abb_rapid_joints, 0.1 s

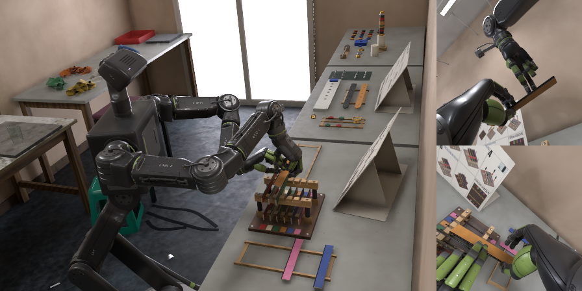R joints 87 15 -69 74 64 -103 67, 559 -58 261, -33 7 -94, 91 -25 -34, 36, tips 14 21 124, 24 72 126, 6 72 125, -10 41 62, -22 40 56. L joints 82 22 -119 109 -37 -90 123, 551 5 230, 90 -23 -37, -38 2 -93, 0, tips 15 -39 124, 24 -54 125, 7 -53 125, -9 -40 59, -21 -40 53. Torso joints 421. Base. Camera 599 -1389 1051, -17 88 -45, 98 12 -13
T_ROB_R: MoveAbsJ [87.4,15.2,-69.3,73.8,64.5,-102.9,67.1], vmax, fine, tool0;
T_ROB_R: g_MoveTo 35.7;
T_ROB_R: Set_thumb [14.4,21.4,124.4];
T_ROB_R: Set_index [23.6,72.5,125.9];
T_ROB_R: Set_middle [6.1,71.7,125.3];
T_ROB_R: Set_ring [-10.0,40.6,62.4];
T_ROB_R: Set_little [-21.9,40.1,56.5];
T_ROB_L: MoveAbsJ [81.7,22.3,-119.4,109.4,-37.2,-90.3,122.6], vmax, fine, tool0;
T_ROB_L: g_MoveTo 0.0;
T_ROB_L: Set_thumb [14.9,-39.1,124.0];
T_ROB_L: Set_index [23.8,-53.9,124.9];
T_ROB_L: Set_middle [6.9,-53.4,125.3];
T_ROB_L: Set_ring [-9.4,-39.7,58.6];
T_ROB_L: Set_little [-21.0,-39.6,53.1];
Set_torso [421.1];
Set_base [0.0,0.0,0.0];

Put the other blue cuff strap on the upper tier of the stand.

T_ROB_R: MoveAbsJ [87.3,22.9,-69.5,79.6,66.4,-102.4,65.5], vmax, fine, tool0;
T_ROB_R: g_MoveTo 36.1;
T_ROB_R: Set_thumb [14.6,20.8,124.5];
T_ROB_R: Set_index [23.6,72.3,125.9];
T_ROB_R: Set_middle [6.1,71.2,125.3];
T_ROB_R: Set_ring [-10.0,40.0,63.6];
T_ROB_R: Set_little [-21.9,40.1,58.5];
T_ROB_L: MoveAbsJ [84.3,24.4,-119.1,111.9,-30.5,-85.9,121.3], vmax, fine, tool0;
T_ROB_L: g_MoveTo 0.3;
T_ROB_L: Set_thumb [15.8,-49.5,120.4];
T_ROB_L: Set_index [22.7,-49.1,123.1];
T_ROB_L: Set_middle [6.2,-47.6,122.6];
T_ROB_L: Set_ring [-10.4,-40.6,56.6];
T_ROB_L: Set_little [-21.0,-40.6,52.1];
